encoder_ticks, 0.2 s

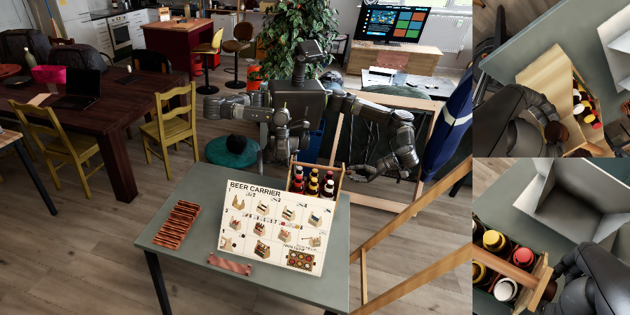R joints 109 43 -95 118 91 -81 99, 390 -95 238, -34 32 -89, 87 -26 -42, 15, tips 15 26 124, 15 66 126, 6 45 63, -10 43 56, -22 41 51. L joints 84 54 -85 81 138 -80 96, 467 171 237, -26 -96 -1, 0 -1 100, 24, tips 15 -28 125, 24 -66 125, 5 -68 125, -10 -43 56, -22 -42 51. Torso joints 315. Base. Camera 1396 -379 993, -81 4 -59, 4 100 1
3286,2535,963,3396,3085,1132,3174,15,15,26,124,15,66,126,6,45,63,-10,43,56,-22,41,51,3007,2668,1084,2970,3621,1132,3138,24,15,-28,125,24,-66,125,5,-68,125,-10,-43,56,-22,-42,51,315,0,0,2048

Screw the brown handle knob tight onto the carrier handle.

3286,2534,963,3396,3086,1132,3174,1,17,46,118,18,46,119,6,45,62,-10,43,55,-21,41,51,3006,2665,1085,2971,3620,1134,3140,9,17,-47,119,22,-56,122,5,-59,122,-11,-43,56,-22,-42,51,315,0,0,2048
